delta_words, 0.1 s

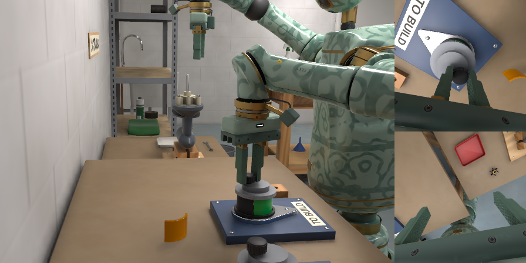R 7 66 1333, 0 100 0, 11 0 99, 110. L 108 273 807, 0 100 0, -85 0 -52, 25. Base. Camera 375, 1 22 97, 100 -2 0

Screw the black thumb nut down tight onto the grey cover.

R right 0 L left 1 near 1 cw 11 close 9 B500500500
